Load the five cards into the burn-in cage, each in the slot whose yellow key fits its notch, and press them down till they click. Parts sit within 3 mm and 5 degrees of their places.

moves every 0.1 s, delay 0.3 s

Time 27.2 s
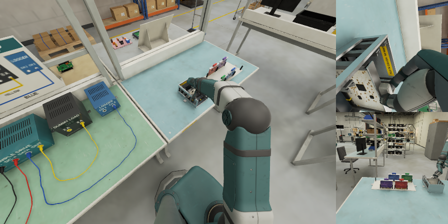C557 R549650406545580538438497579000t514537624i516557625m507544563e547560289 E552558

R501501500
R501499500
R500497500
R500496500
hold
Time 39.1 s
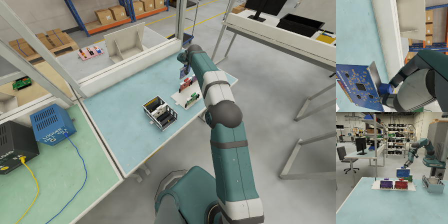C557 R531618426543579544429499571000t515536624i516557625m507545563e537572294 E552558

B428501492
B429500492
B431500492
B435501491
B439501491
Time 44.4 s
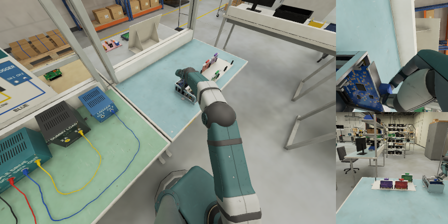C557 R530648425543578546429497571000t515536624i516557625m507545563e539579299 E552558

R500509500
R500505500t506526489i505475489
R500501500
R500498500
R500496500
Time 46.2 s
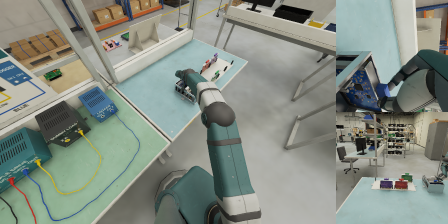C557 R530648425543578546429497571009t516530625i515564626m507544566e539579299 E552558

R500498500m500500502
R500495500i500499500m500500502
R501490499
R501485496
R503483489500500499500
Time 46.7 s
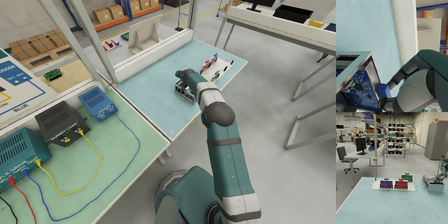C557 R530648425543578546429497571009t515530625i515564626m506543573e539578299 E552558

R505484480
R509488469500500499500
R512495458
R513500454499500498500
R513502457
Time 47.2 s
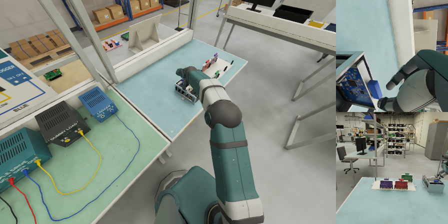C557 R531641419543577546429498570008t515530625i516564626m506543574e540566293 E552558

R511502466
R508502477499500499500
R505501487
hold
hold
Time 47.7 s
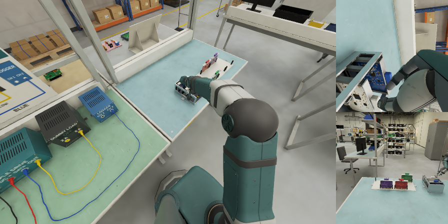C557 R536641398545577546429499570008t515530625i516564626m506543574e542551281 E552558

R501500500
hold
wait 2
B506500500
B516500500
B527500500
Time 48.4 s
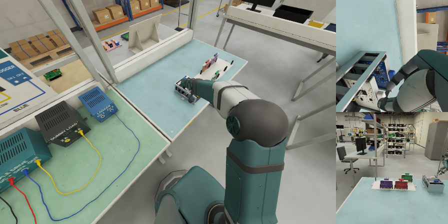C557 R537641396545577546429500570008t515530625i516564626m506543574e543550280 E552558

B538500500
B548500500
B555500500
B561500500
B565500500
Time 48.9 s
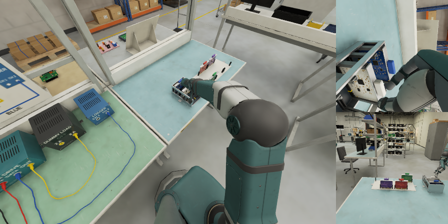C557 R538641396545576546429500570008t515530625i516564626m506543574e545550282 E552558

B568500500
B568500500
B566500500
B561500500
B556500500
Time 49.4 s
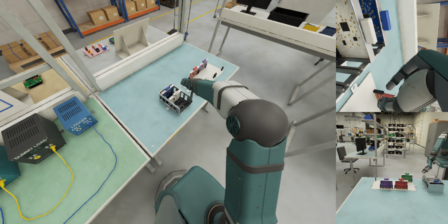C557 R537641396545577546429500570008t515530625i516564626m506543574e545550282 E552558

B548500500
B539500500
B528500500
B517500500
hold
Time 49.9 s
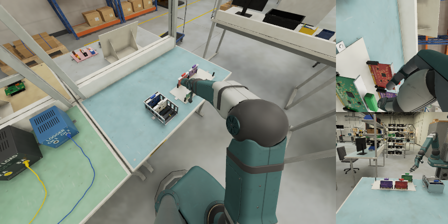C557 R537641396545577545429500570008t515530625i516564626m506543574e543550281 E552558

hold
hold
hold
R500503499t500499500i499501500
R497506498499500501500
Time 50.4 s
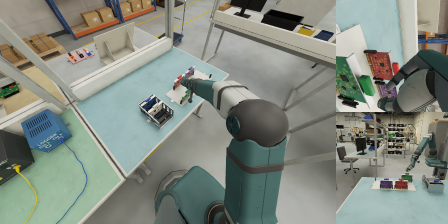C557 R537641396545577546429500570008t515530625i516564626m506543574e543550280 E552558

R496511497i500502500
R497515497499500501500i500501500
R498516498
R498515499
R499511499
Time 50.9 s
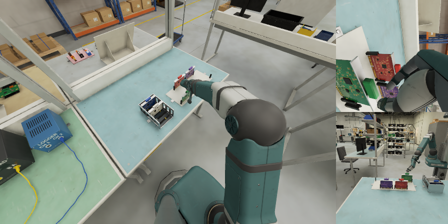C557 R536644395545577545429500570010t515529625i515565626m506543574e542552281 E552558

R500507499
hold
hold
hold
Rt500507500i500494500
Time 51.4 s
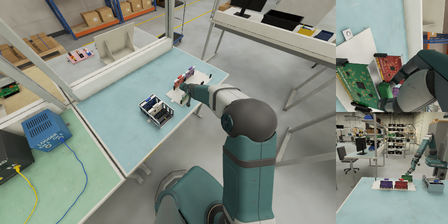C557 R536650395544578544429500570010t515529625i515565626m506543574e542554283 E552558

hold
Ri500494500
Rt500506500i501494500
Rt501505498i501495498
Rt502514495i503486495m500500498
Rt502523490i504477490m500500497
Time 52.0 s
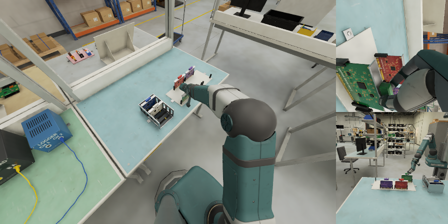C557 R536650395544578544429500570002t515535625i515560626m506543574e542554283 E552558

Rt502526488i504475488m500500497
Rt502525489m500500497
Ri503474488m500500497
Rm500500497
Rt503525489m500500497
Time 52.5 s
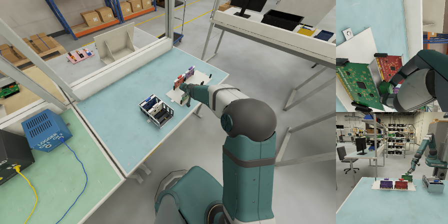C557 R536650395544578545429500570000t516538624i518558626m506543571e542554283 E552558

R500498500
R500495500m500500497
R501489500
R501483500m500500497
R501475500
R500468500
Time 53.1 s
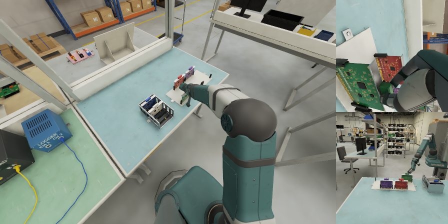C557 R535649395544578545429500570000t515537624i516558625m506544566e542553282 E552558

R500461499m500501499
R500456499
R498456498
R496462497
R495471496500499500500
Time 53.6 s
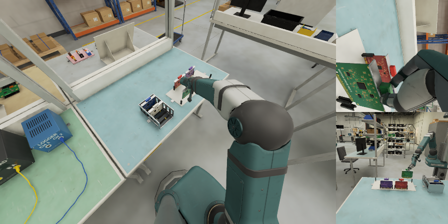C557 R535633395544578545429500570000t515537624i516558625m506544563e542546275 E552558

R495483496
R496492497
hold
hold
hold
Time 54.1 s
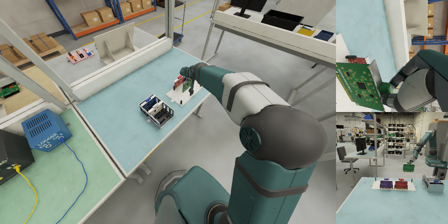C557 R533618393544578545428500569000t515537624i516558625m506545563e542542270 E552558

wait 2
B493500500
B481500500
B467500499
B456500499
B446500498
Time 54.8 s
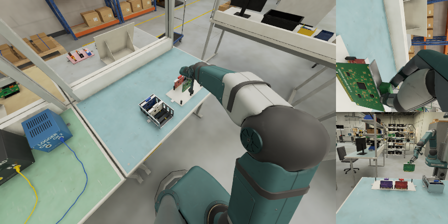C557 R533618393543578545428500569000t515537624i516558625m506545563e540542268 E552558

B440500498
B437500498
B437500498
B440500498
B446500498
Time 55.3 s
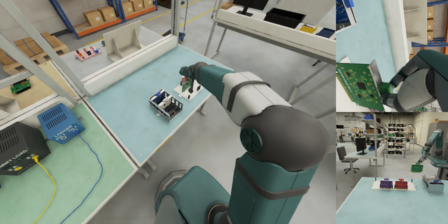C557 R533618393543578545428500569000t515537624i516558625m506545563e539542268 E552558

B455500498
B468500499
B481500499
hold
hold
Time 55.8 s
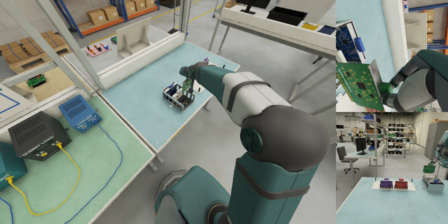C557 R533617393544578545428500569000t515537624i516558625m506545563e542542269 E552558

hold
hold
hold
hold
hold
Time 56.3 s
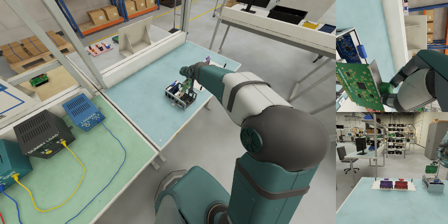C557 R533618393543578545428500569000t515537624i516558625m506545563e542542270 E552558

hold
R498503498500500500500
R496508497
R495514495500499500500
R494518495
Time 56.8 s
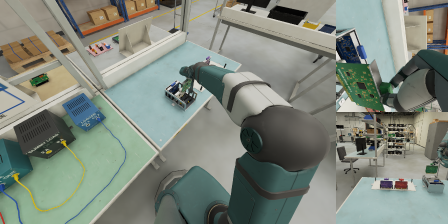C557 R533618393543578545428500569000t515537624i516558625m506545563e542542270 E552558

R496518496
R498516498
R499512499
R500507500
R500503500
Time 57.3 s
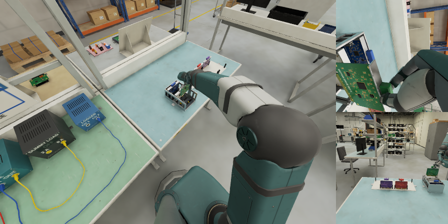C557 R530627391543578546427500568000t515537624i516558625m506545563e541543271 E552558

R500500499501500500500
hold
R500499500500500500500
R500500500
hold
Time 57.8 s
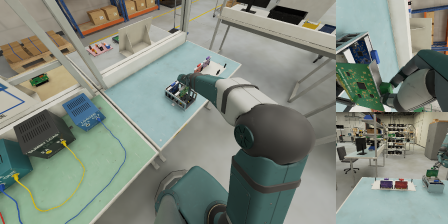C557 R530629391543578546427499568000t515537624i516558625m506545563e541544272 E552558

hold
R500503500
R500507500
R501509500
R501508500t504524490
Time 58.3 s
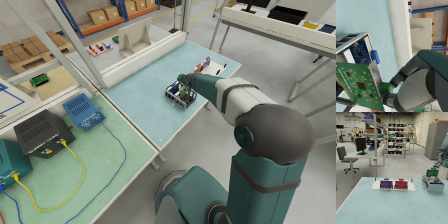C557 R530629391543578546427500568000t515537624i516558625m506545563e541544272 E552558

R500505499
hold
R500500500
hold
hold
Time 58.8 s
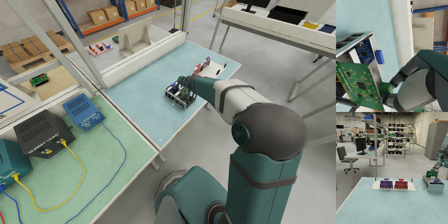C557 R530632391543578546427500568000t515537624i516558625m506545563e541545273 E552558

hold
R500503500
R500508500
R501514500
R501519500499500500500
R500524500
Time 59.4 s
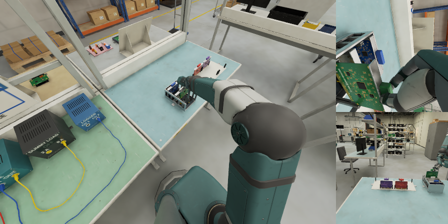C557 R530634391543578546427500568000t515537624i516558625m506545563e541546274 E552558

R500527500
R500526500
R500522500
R500517499
R500512499
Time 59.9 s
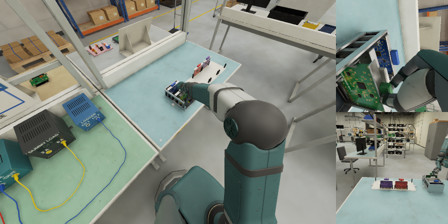C557 R531647391543578545427500568000t515537624i516558625m506545563e540550280 E552558

R500510499
hold
R501505500
R501501500
R500499501
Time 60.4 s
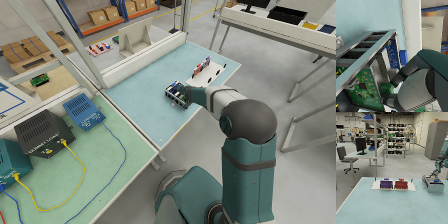C557 R530650392543578546427499568000t514537624i516558625m506545563e540552282 E552558

R500497500
R500497500
R500497500
hold
hold
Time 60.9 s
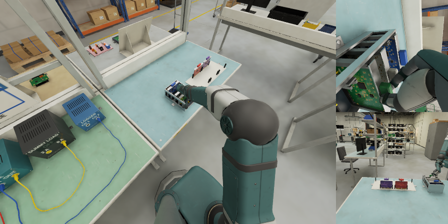C557 R530650391543578545427500568000t516537624i516558625m506545563e540552281 E552558

Rt501513496i502487495
Rt499500500i499500500
Rt500498500i500502500
Rt500497500i500504500
Rt500495499i500506499m500500502
Ri499505500m500499505
Rt499497500i499502500m500499504
Rm500499507
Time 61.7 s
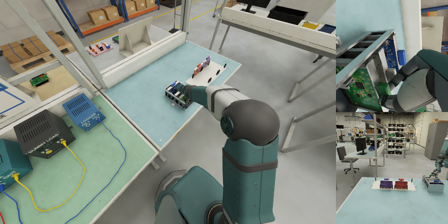C557 R530649391543578545427500568005t516533625i516562625m506545563e540551281 E552558

hold
Rm500500505
R501498500
R501495500m500500502
R501489501
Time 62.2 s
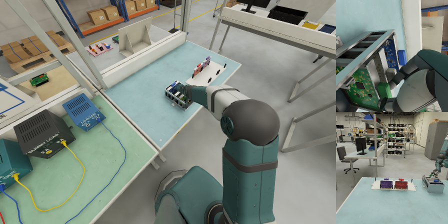C557 R530649391543578545427500568009t515530625i515564625m506543572e540551281 E552558

R502484503
R507482510500501500500m500501501
R513484519500503500500
R520490530499504500500
R526495539499505500500
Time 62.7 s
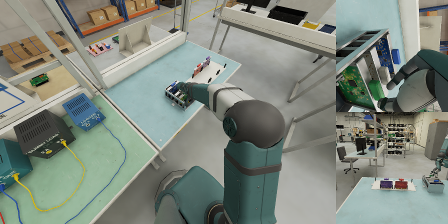C557 R532643393543578545428500569009t515530625i515564625m507543574e541550279 E552558

R531499545500506501500
R533501548500506501500
R531501546500506501500
R528501541500505501500
R522501532501504501500
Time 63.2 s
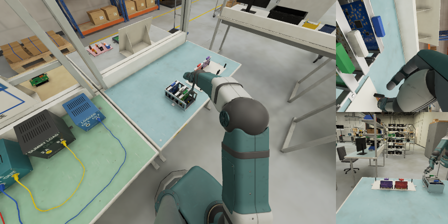C557 R546640414546579539435501576009t515530625i515564625m507544574e545563291 E552558

R516501521
R508500511501501500500
R503499505
hold
hold
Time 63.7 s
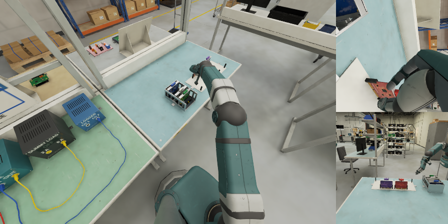C557 R556641428548580536439500580009t515530625i515564625m507544574e549581301 E552558

hold
B503500501
B512500505
B526500510
B539501515
B550501519
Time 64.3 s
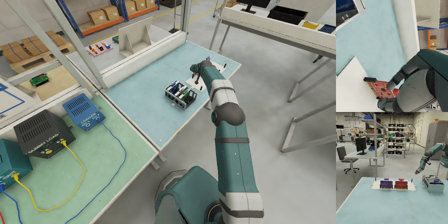C557 R557641429548580536440500580009t515530625i515564625m507544574e550582302 E552558

B558501522
R500500500 B562501523
B564502525
B562502524
B557501521
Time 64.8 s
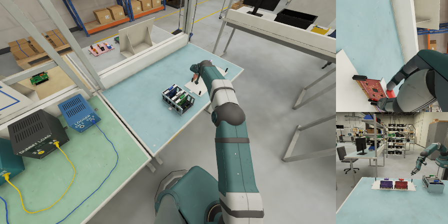C557 R557641428548580536440500580009t515530625i515564625m507544574e551582303 E552558

B548501517
R500499499 B538501515
B525500510
B511500503
hold
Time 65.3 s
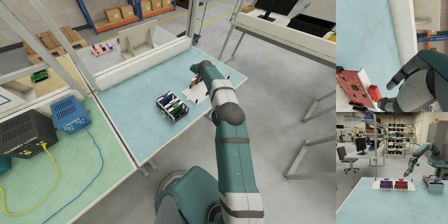C557 R556641428548580536439500580009t515530625i515564625m507544574e550582302 E552558

hold
hold
hold
hold
hold
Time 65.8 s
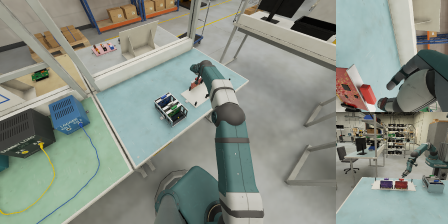C557 R557641428548580536439500580009t515530625i515564625m507544574e550582301 E552558

R501503500t500499500i500501500
R503507500
R504511500
R504515500500501500500i500501500
R504516499
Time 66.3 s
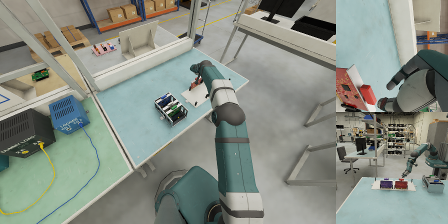C557 R557642428548580536440500580010t515529625i515564625m507544574e550582301 E552558

R502515499
R501510500
R500506500
hold
hold
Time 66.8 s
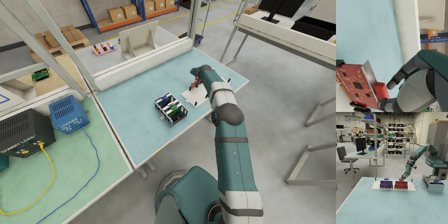C557 R558649428548580536440500580011t515529625i515565625m507544575e550585302 E552558

R500500500
hold
Rt500506500i500495500
hold
Rt500506500i500495500
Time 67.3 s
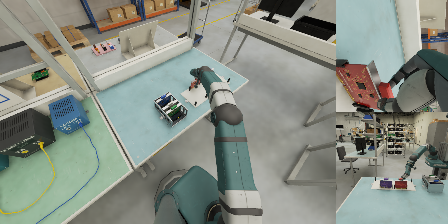C557 R558650428548580536440500580011t515529625i515565625m507544575e550585302 E552558

Rt500505500i501495500
Rt500505500i501495500
Rt501504499i501496499
Rt501514495i502487495m500500497
Rt503523490i504478490
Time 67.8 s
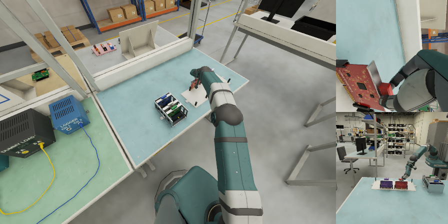C557 R558650428548580536440500580002t515535625i516560626m507544575e550585302 E552558

Rt503525489i505476489m500500497
Rt503526489i505475489m500500497
Rt503525489m500500497
Rm500500497
Rm500500497
R500497500
R500493499i505475488m500500497
R500487499
R501482500m500500497
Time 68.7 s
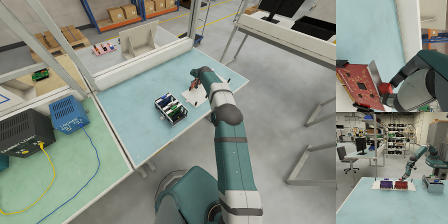C557 R558650428548580536440500580000t515537624i516558625m507544568e550585302 E552558

R501475500
R501469499
R500463499m500501498
R500458499
R500460494
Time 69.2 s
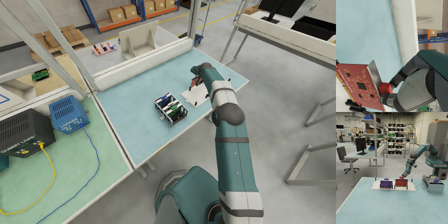C557 R558641428548580536440500580000t515537624i516558625m507544564e550581301 E552558

R500463489
R500472483
R499481481
R499490483
R500496487
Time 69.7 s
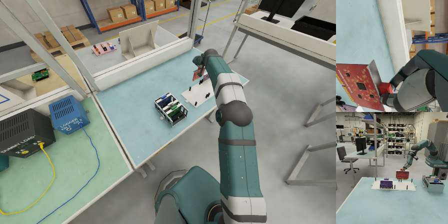C557 R558621425548580536440500580000t515537624i516558625m507545563e550570296 E552558

R500500493
hold
hold
hold
hold
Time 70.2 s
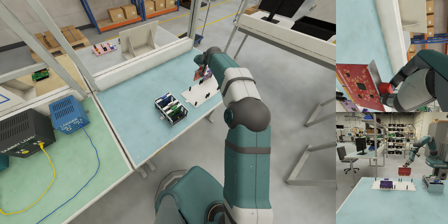C557 R558618419548580536440500580000t515537624i516558625m507545563e550563291 E552558

hold
B497500500
B489500500
B477500500
B465500500
R499498498 B454500500
B445500499
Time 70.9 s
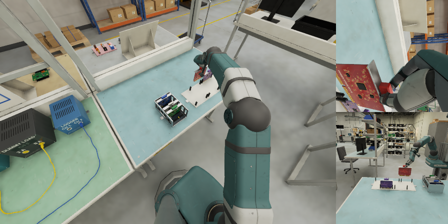C557 R557618418548580536440500580000t515537624i516558625m507545563e548563289 E552558

B439500499
B435500500
B433500500
B435500500
B438500500
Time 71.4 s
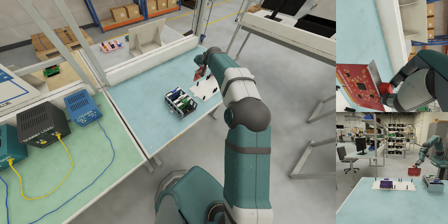C557 R558618419548580536440500580000t515537624i516558625m507545563e547563288 E552558

B444500500
B452500500
B463500500
R501500501500500500500 B474500500
B486500500
